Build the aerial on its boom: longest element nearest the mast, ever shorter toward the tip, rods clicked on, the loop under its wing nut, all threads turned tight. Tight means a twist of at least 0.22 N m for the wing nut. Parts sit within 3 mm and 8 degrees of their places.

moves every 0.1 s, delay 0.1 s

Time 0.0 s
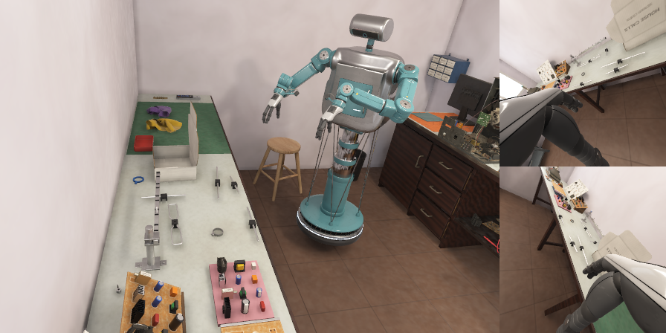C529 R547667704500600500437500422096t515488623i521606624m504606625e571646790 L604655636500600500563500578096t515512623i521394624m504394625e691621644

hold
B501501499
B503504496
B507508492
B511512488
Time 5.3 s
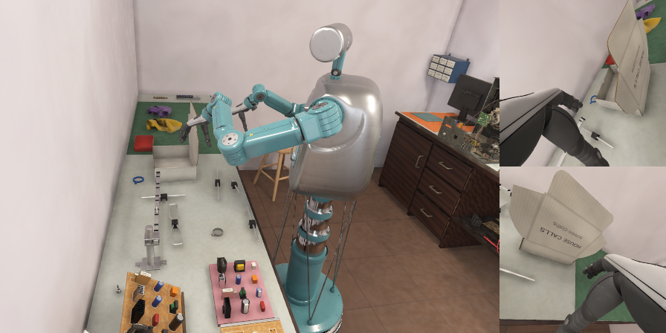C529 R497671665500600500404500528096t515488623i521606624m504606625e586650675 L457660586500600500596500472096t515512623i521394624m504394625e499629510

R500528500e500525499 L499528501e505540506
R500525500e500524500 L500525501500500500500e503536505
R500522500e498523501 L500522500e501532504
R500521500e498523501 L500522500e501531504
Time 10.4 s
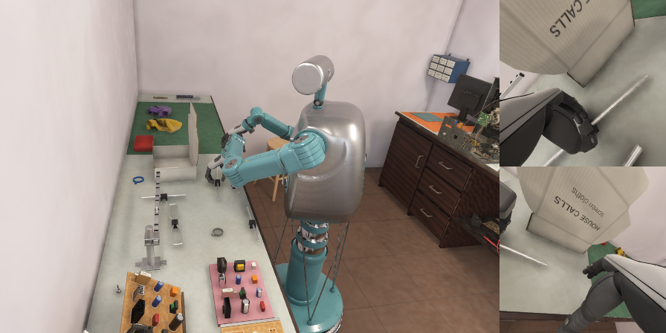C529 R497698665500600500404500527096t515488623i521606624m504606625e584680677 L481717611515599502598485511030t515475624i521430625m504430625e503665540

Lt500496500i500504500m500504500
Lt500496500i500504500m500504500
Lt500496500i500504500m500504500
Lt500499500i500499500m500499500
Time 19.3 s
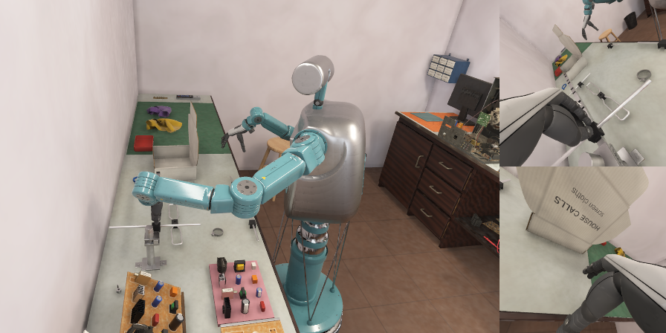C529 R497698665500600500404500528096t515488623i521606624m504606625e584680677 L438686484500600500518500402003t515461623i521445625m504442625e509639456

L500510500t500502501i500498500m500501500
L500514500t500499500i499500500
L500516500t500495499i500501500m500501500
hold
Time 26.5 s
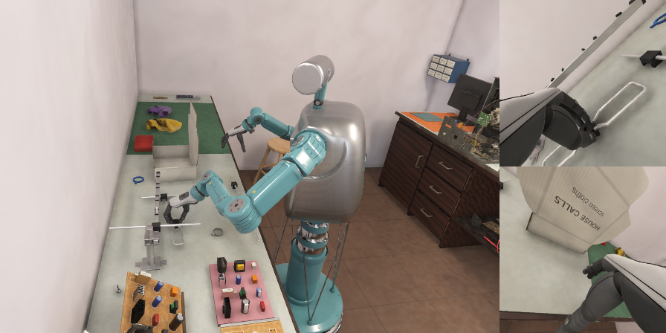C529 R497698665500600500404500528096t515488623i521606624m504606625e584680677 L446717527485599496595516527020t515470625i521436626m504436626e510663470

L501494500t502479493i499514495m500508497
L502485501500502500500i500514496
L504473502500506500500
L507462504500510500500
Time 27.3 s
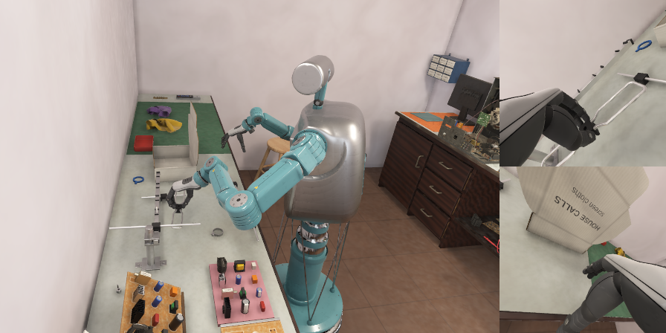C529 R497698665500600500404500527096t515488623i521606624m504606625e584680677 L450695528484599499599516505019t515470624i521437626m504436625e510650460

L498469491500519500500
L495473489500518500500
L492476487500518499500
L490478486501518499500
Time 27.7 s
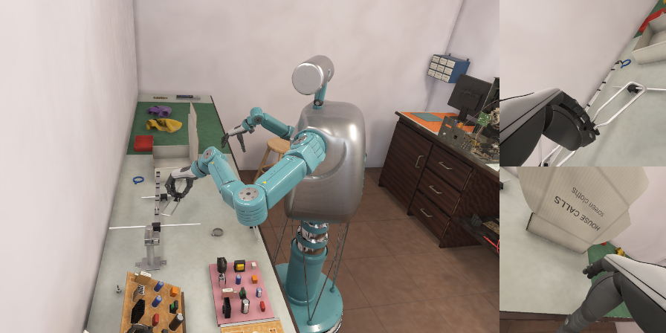C529 R497698665500600500404500527096t515488623i521606624m504606625e584680677 L449682524484599503596516478019t515470624i521437626m504436625e515639451

L490481485501519500500
L489483484500519500500
L488486484500519500500
L487489484500518500500
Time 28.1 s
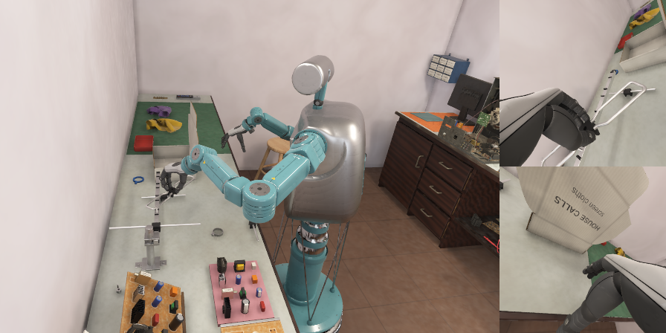C529 R497698665500600500404500527096t515488623i521606624m504606625e584680677 L444674518486599508587516452019t515470624i521437626m504436625e520634447

L488491484500518500500
L488493484500519500500
L488495485500519500500t501480494m501507498
L489497487500519500500
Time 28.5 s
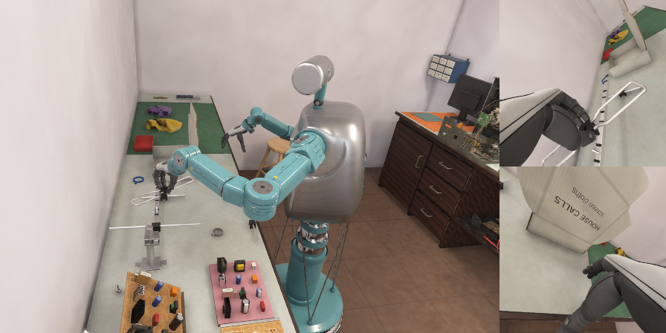C529 R497698665500600500404500527096t515488623i521606624m504606625e584680677 L439670511489599511571516431019t515470624i521437626m504436625e518633448

L490499489500519500500
L491502490499519500500
L492505491499519501500
L494508494500519500500
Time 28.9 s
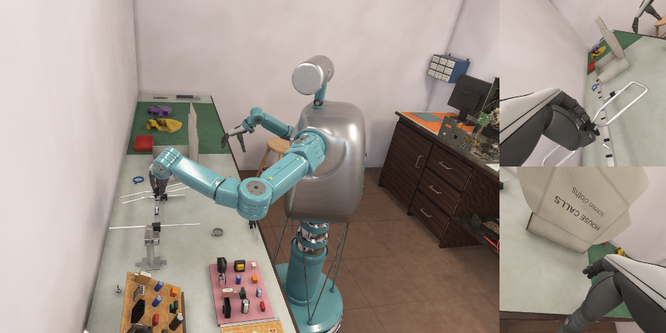C529 R497698665500600500404500528096t515488623i521606624m504606625e584680677 L435670507493599514550516415019t515470625i521437625m504436625e513636453

L497511497500517500500
L499514500500515500500
L501514501499512500500
L501513501499509500500
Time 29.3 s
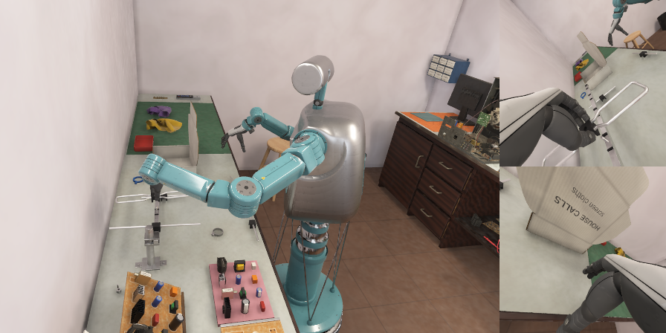C529 R497698665500600500404500528096t515488623i521606624m504606625e584680677 L434675506496599516528516405019t515470625i521437625m504436625e507640459

L501511501499505500500e496500504
L501508501500503500500
L500504500
hold
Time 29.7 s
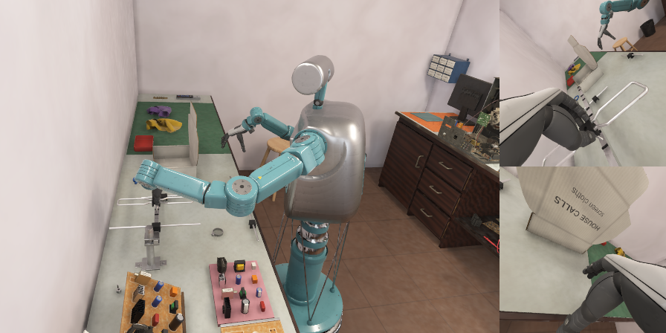C529 R497698665500600500404500527096t515488623i521606624m504606625e584680677 L434679506497599516521516403019t515470625i521437625m504436625e506640460

hold
hold
L501504500
L501508500499501500500
L501509500
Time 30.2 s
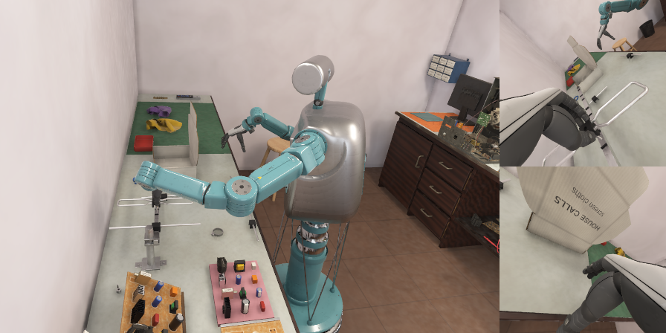C529 R497698665500600500404500527096t515488623i521606624m504606625e584680677 L434681506497599515520516403019t515470625i521437625m504436625e506641460

L500509500t502479493
L500509500
L500510500
L500511500
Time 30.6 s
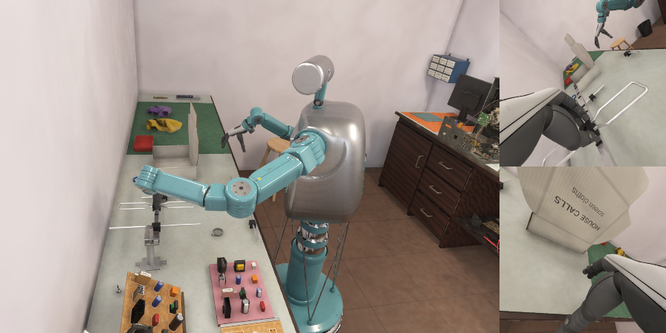C529 R497698665500600500404500527096t515488623i521606624m504606625e584680677 L435685506497599515520515403019t515470625i521437625m504436625e506642461

L500511500
L500507500
hold
hold
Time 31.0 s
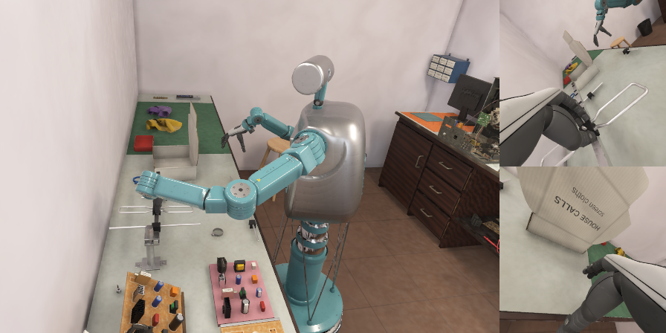C529 R497698665500600500404500527096t515488623i521606624m504606625e584680677 L434688506497599515520515403019t515470625i521437625m504436625e506643461

Lt502484495i499510497m500505498
Lt501494499i500503499m500502499
Lt500501500i500499500m500499500
Lt500501500i500499500
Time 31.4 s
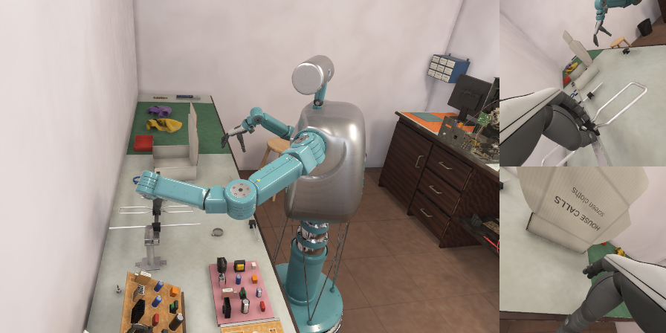C529 R497698665500600500404500528096t515488623i521606624m504606625e584680677 L434688506497599515520515403020t515471625i521436626m504436625e506643461

Lt500501500i500498500m500498500
Lt500502500i500498500m500497500
Lt500505500i500495500m500495500
Lt500508500i500493500m500493500
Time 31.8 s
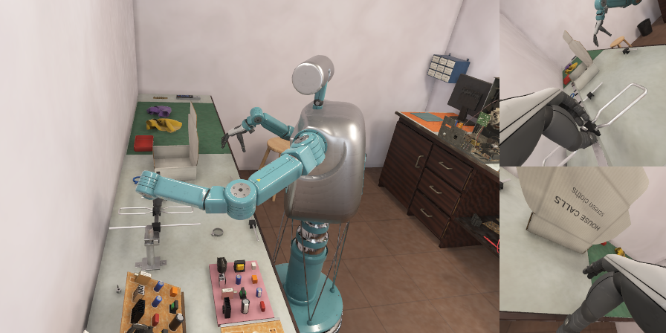C529 R497698665500600500404500528096t515488623i521606624m504606625e584680677 L434688506497599515520515403026t515474625i521434626m504433626e506643461

Lt500506500
hold
Lt500500499
hold
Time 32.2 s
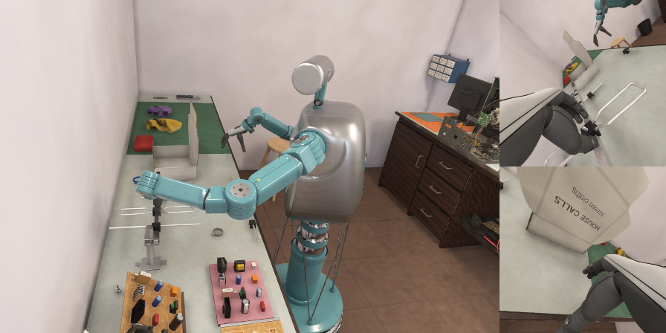C529 R497698665500600500404500528096t515488623i521606624m504606625e584680677 L434688506497599515520515403038t515480625i521427626m504427626e506643461

L500499500
L500495500
L501490500500501501500
L505484501500503500500
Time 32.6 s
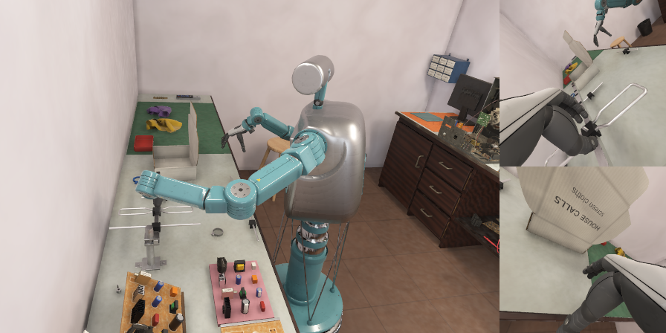C529 R497698665500600500404500528096t515488623i521606624m504606625e584680677 L434687506497599515520515403038t515479624i521427626m504426626e506643461

L510480503500507500500
L519483507499512500500
L527490511498516500500
L532497513498518499500
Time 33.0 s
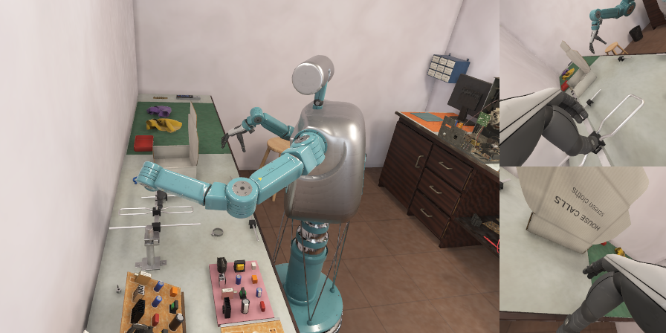C529 R497698665500600500404500527096t515488623i521606624m504606625e584680677 L440680508498599514507514401038t515479624i521427626m504426626e507641459

L533501513499518499500
L534503514499519500500
L534504514498519500500e505498495
L534505514498519500500
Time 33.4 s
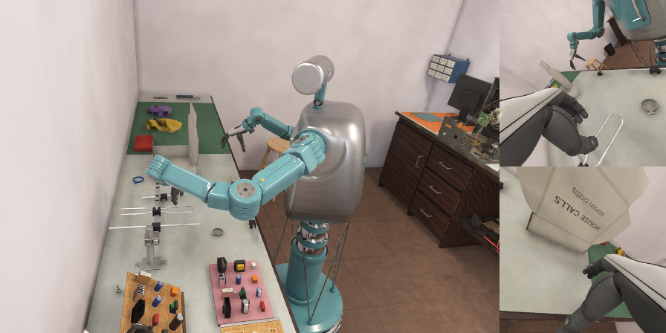C529 R497698665500600500404500527096t515488623i521606624m504606625e584680677 L455680514502599511480511403038t515479624i521427626m504426626e510641457

L534506514499519500500
L534508513499519500500
L535508513498518500500
L535508513498518500500
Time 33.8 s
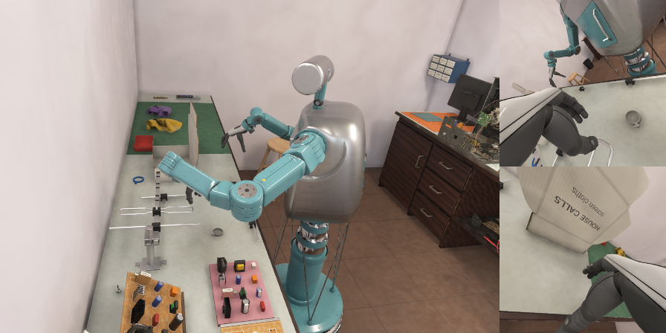C529 R497698665500600500404500528096t515488623i521606624m504606625e584680677 L469683519504600508454509412038t515479624i521427626m504426626e511641456

L535508514499519501500
L536509514499519501500
L537510513499519501500
L538511512499519501500
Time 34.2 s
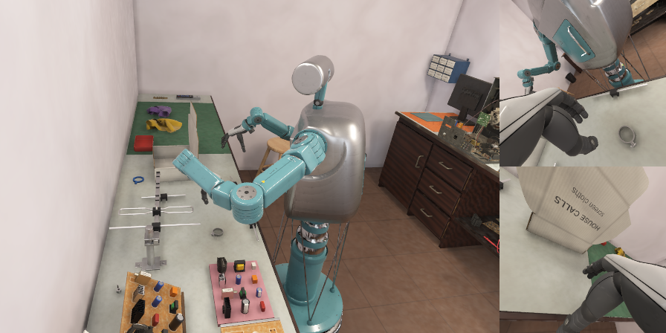C529 R497698665500600500404500528096t515488623i521606624m504606625e584680677 L485686525503600505431506427038t515479624i521427626m504426626e511644456

L539512512499519500500
L540513512499518501500e497506505
L542514511499518501500
L543515510499518501500
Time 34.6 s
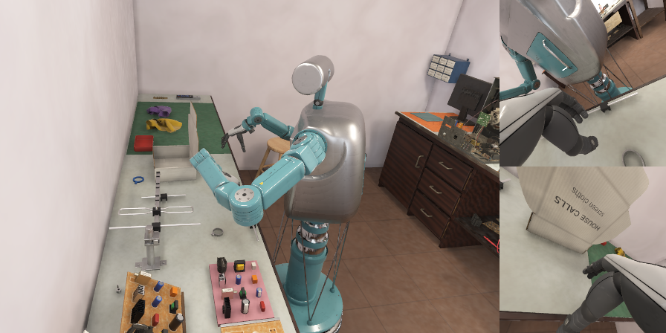C529 R497698665500600500404500527096t515488623i521606624m504606625e584680677 L502692530502600502414503449038t515479624i521427626m504426626e511647458

L542518509499518501500
L538520508500517501500
L533520506500515501500
L524517503500511501500
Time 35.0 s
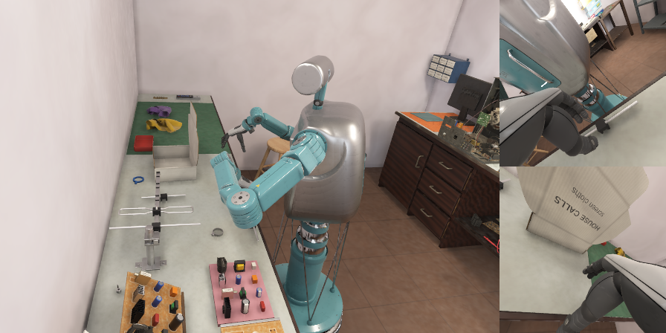C529 R497698665500600500404500528096t515488623i521606624m504606625e584680677 L519700533501600501404501473038t515479624i521427626m504426626e510653462

L515514502500507501500
L507510501
L502506500500502500500
L500503500
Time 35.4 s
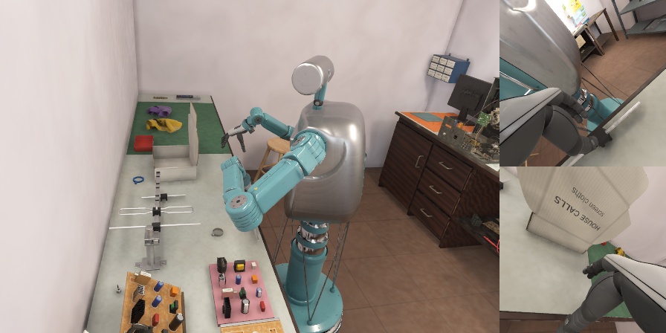C529 R497698665500600500404500528096t515488623i521606624m504606625e584680677 L524705534499600500402500481038t515479624i521427626m504426626e510656463

hold
hold
hold
L498509499
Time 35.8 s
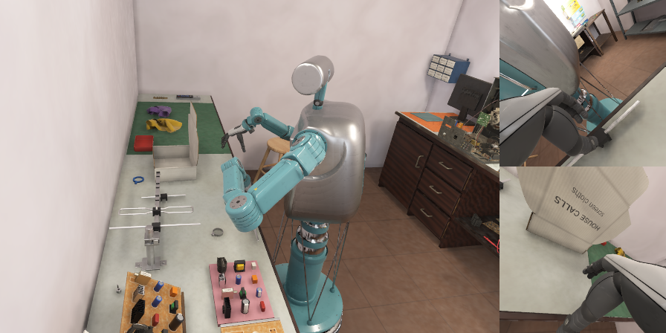C529 R497698665500600500404500528096t515488623i521606624m504606625e584680677 L524706534500600500402500482038t515479624i521427626m504426626e510656464

L496519499499499499500
L496520499
L498517500
L499513500
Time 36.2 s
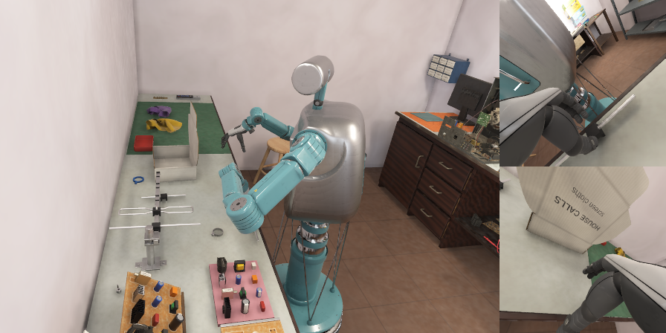C529 R497698665500600500404500528096t515488623i521606624m504606625e584680677 L523713533501600499402500481038t515479624i521427626m504426626e511659464

L500511500
L500508500
L500505500
hold
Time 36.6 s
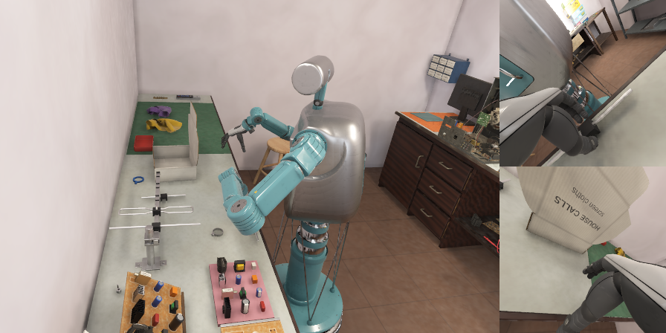C529 R497698665500600500404500527096t515488623i521606624m504606625e584680677 L523717533500600499402500481038t515479624i521427626m504426626e512660465

hold
L500500500
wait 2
Lt500496501i500506500m500506500
hold
Lt500495500i500506500m500506500
Lt500494500i500506500m500506500
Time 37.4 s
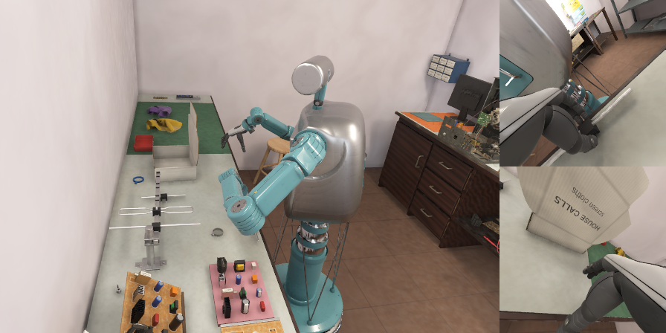C529 R497698665500600500404500528096t515488623i521606624m504606625e584680677 L523717533500600500402500481029t515476625i521432626m504432626e512660465

Lt500494500i500506500m500506500
Lt500495500i500507500m500506500
Lt500496499i500504499m500502499
Lt501489496i499507497m500503498
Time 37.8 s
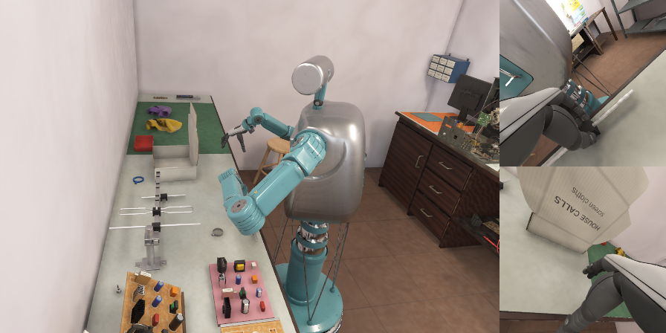C529 R497698665500600500404500527096t515488623i521606624m504606625e584680677 L523717533500600500402500481021t515473625i521437626m504437626e512660465

Lt502481494i499511496m500505497
Lt502479493i499512495m500506497
L499494500500498500500i499513496m500507498
L496485500500496500500
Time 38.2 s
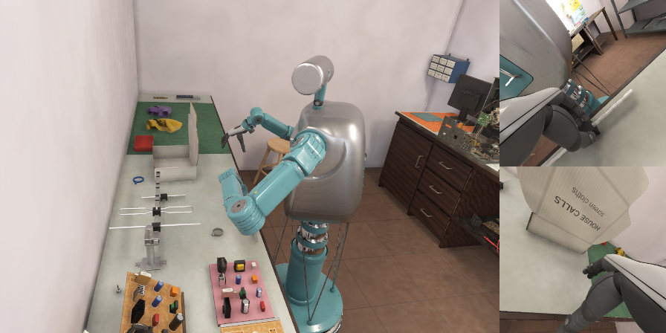C529 R497698665500600500404500528096t515488623i521606624m504606625e584680677 L523717533500600499402500481019t515471624i521438625m504437625e512660464

L488476499500492500500
L478472499500488500500i500514495
L471472499500484500500
L465475498500482500500
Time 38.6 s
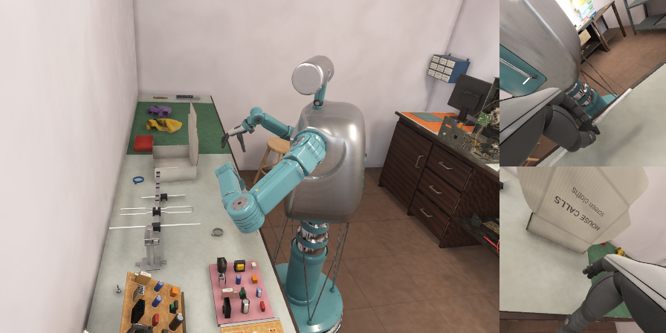C529 R497698665500600500404500527096t515488623i521606624m504606625e584680677 L516706533500600500405500468019t515471624i521438626m504437626e511654461

L462478498500481500500e498483493
L461481498500481500500
L460483497500481500500
L459485497500481501500
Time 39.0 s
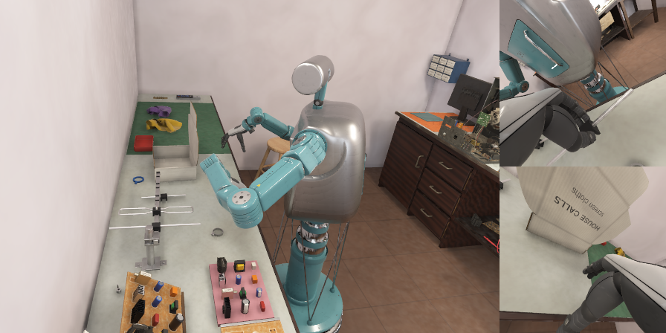C529 R497698665500600500404500528096t515488623i521606624m504606625e584680677 L500697532501600500418500443019t515471624i521438626m504437626e510648459

L458486497500481501500
L458486497500481500500
L458487497500481500500
L457487497500481501500
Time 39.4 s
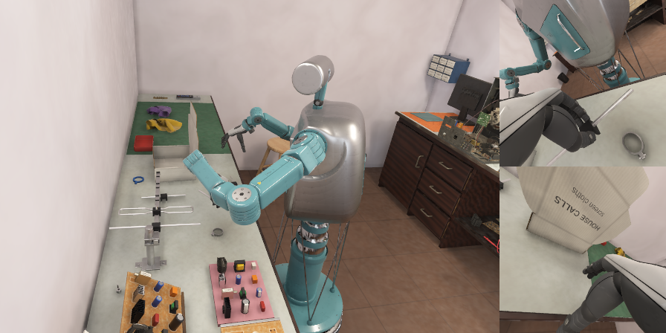C529 R497698665500600500404500528096t515488623i521606624m504606625e584680677 L483691531501600500437501422019t515471624i521438626m504437626e508646460

L457488497500481501500
L457488497500481501500
L457489497500482501500e489493510
L457489497500482500500
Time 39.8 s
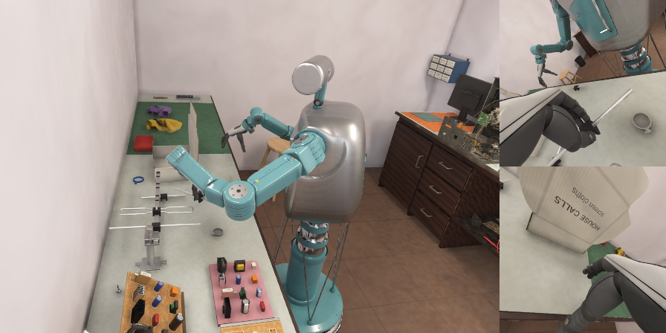C529 R497698665500600500404500528096t515488623i521606624m504606625e584680677 L464686530500600500461500408019t515471624i521438626m504437626e504644464

L458489497500481500500t501481494m501507497
L459490498499481501500
L459490498499481501500
L460491498500481501500
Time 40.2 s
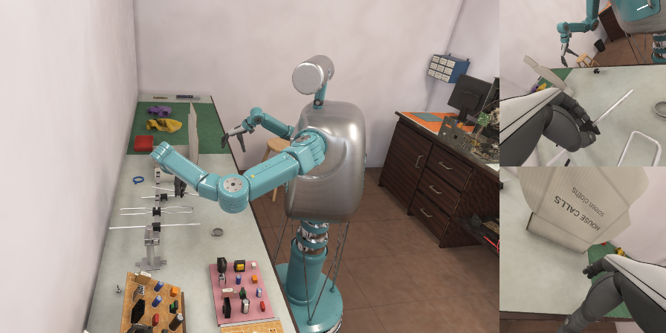C529 R497698665500600500404500527096t515488623i521606624m504606625e584680677 L446682529501600500487500401019t515471624i521438626m505437626e499642470

L465495498500482501500
L471499499500484501500
L479502499500487501500
L487505500500491501500
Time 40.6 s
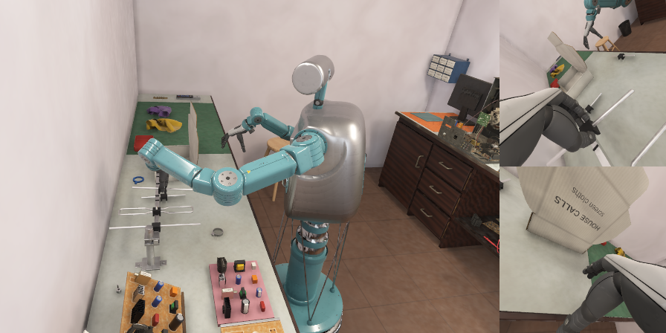C529 R497698665500600500404500527096t515488623i521606624m504606625e584680677 L432680528500600500512500401019t515471624i521438625m505437626e495641475

L493507499499494500500
L497506500
L500504500500499501500
hold
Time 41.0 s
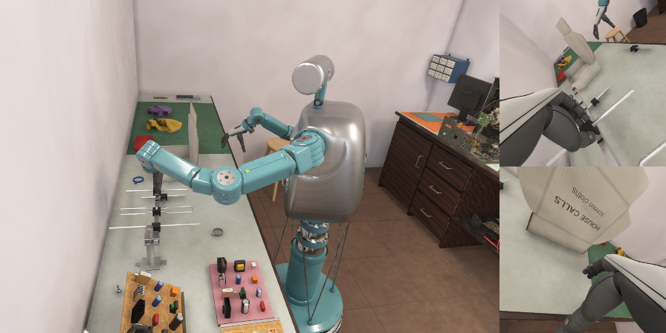C529 R497698665500600500404500527096t515488623i521606624m504606625e584680677 L429682528500600500520500402019t515471624i521438625m505437626e495642476

L500501500
hold
hold
L500504500500499499500
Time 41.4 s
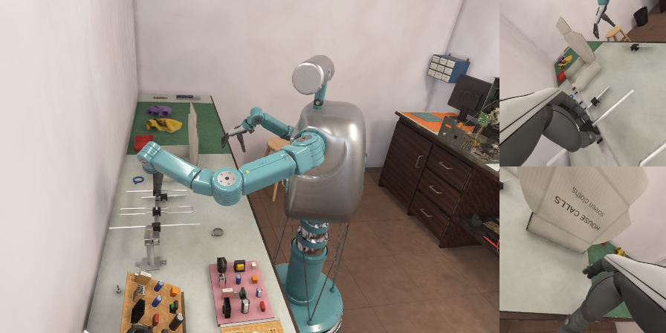C529 R497698665500600500404500528096t515488623i521606624m504606625e584680677 L429683528499600500520500402019t515471624i521438625m505437626e496642475

L500508500500498499500
L499510501500498500500
L500509501
L500508500
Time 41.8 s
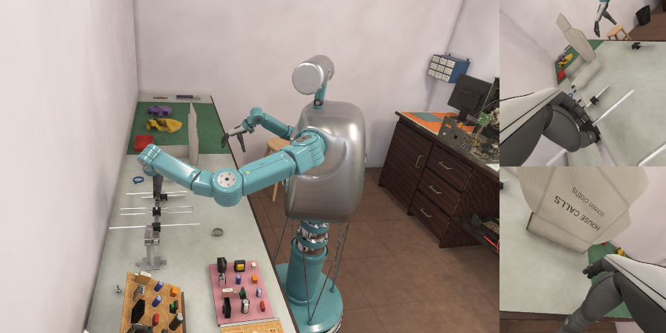C529 R497698665500600500404500528096t515488623i521606624m504606625e584680677 L429686528500600500522500403019t515471624i521438625m505437626e496644476

L500507500
L500505500
hold
hold
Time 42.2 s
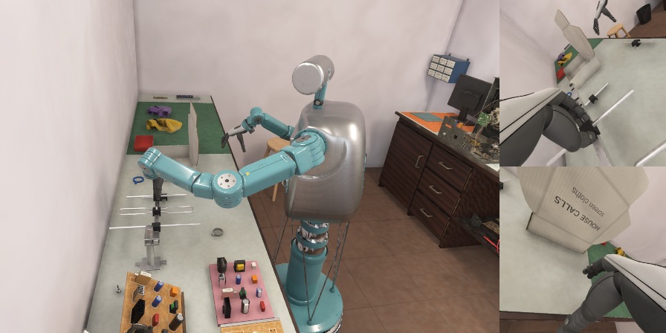C529 R497698665500600500404500528096t515488623i521606624m504606625e584680677 L429689528500600500522500403019t515471624i521438625m505437626e496645476

hold
Lt500490498i500507498m500504499
Lt499500500i500501500m500501500
Lt500501500i500499500m500499500
Lt500501500i500498500m500498500
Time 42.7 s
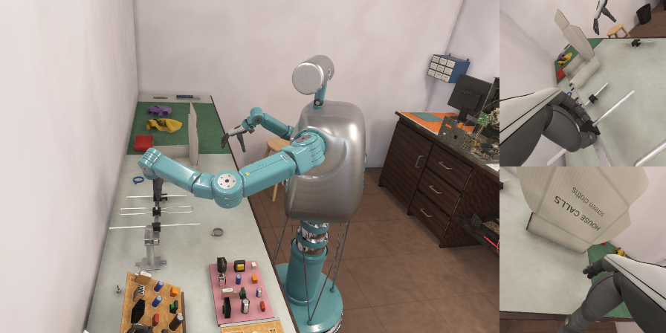C529 R497698665500600500404500528096t515488623i521606624m504606625e584680677 L429688528500600500522500403021t515473625i522437626m505436626e496645476

Lt501501500i500498500m500498500
Lt501502500i500497500m500497500
Lt500504500i500495500m500496500
Lt500502500
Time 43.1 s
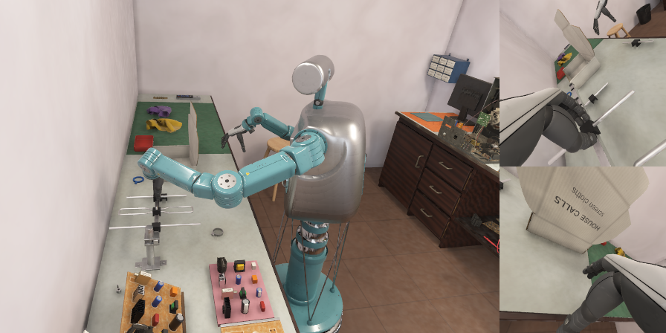C529 R497698665500600500404500527096t515488623i521606624m504606625e584680677 L429688528500600500522500403026t515475625i522434626m505433626e496645476

hold
hold
L500496500m500500499
L500489499500500499500
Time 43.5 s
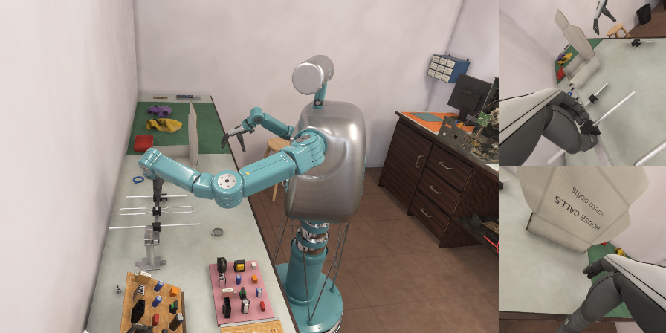C529 R497698665500600500404500527096t515488623i521606624m504606625e584680677 L429688528500600500522500403031t515476625i522431626m505431626e496645476

L500487499
hold
L500498500
hold
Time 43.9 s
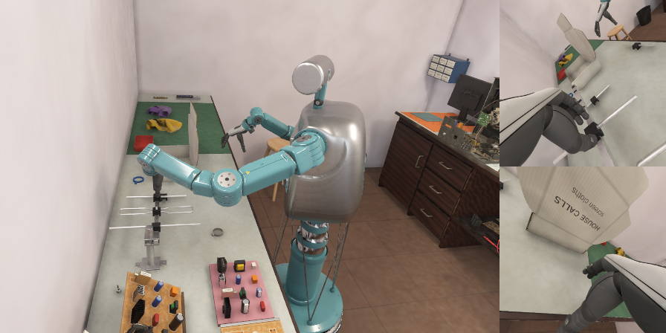C529 R497698665500600500404500527096t515488623i521606624m504606625e584680677 L429684528501600500522500403031t515476625i522431626m505431625e496643476

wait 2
Lt500494500i499507500m500505500
Lt500488500i499513500m500511500
Lt500493500i500505499m499506500
Lt500494498i500504498
